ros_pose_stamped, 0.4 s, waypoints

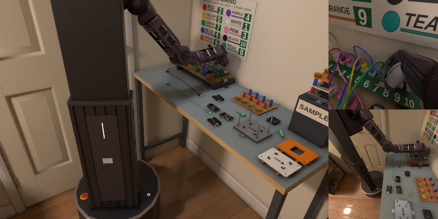R 368 -617 873, 52 25 -82, 52 -85 7, 3, tips 16 27 91, 15 48 92, 6 38 52, -9 36 46, -18 36 43. Base. Camera -1058 -228 1446, 85 -4 -53, -4 -100 1
pose: {position: {x: 0.3679, y: -0.6168, z: 0.8727}, orientation: {x: -0.916, y: -0.266, z: -0.297, w: 0.050}}
gripper: {position: 0.0033}
thumb: {thumb_x: 0.0163, thumb_y: 0.0271, thumb_z: 0.0910}
index: {index_x: 0.0152, index_y: 0.0482, index_z: 0.0920}
middle: {middle_x: 0.0055, middle_y: 0.0379, middle_z: 0.0523}
ring: {ring_x: -0.0090, ring_y: 0.0364, ring_z: 0.0465}
little: {little_x: -0.0184, little_y: 0.0357, little_z: 0.0426}
base: {forward: 0.0000, left: 0.0000, turn_left: 0.000}

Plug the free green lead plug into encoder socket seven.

pose: {position: {x: 0.3678, y: -0.6173, z: 0.8724}, orientation: {x: -0.914, y: -0.284, z: -0.285, w: 0.060}}
gripper: {position: 0.0000}
thumb: {thumb_x: 0.0162, thumb_y: 0.0376, thumb_z: 0.0860}
index: {index_x: 0.0170, index_y: 0.0393, index_z: 0.0865}
middle: {middle_x: 0.0055, middle_y: 0.0380, middle_z: 0.0519}
ring: {ring_x: -0.0092, ring_y: 0.0366, ring_z: 0.0462}
little: {little_x: -0.0180, little_y: 0.0358, little_z: 0.0428}
base: {forward: -0.0001, left: 0.0000, turn_left: 0.000}
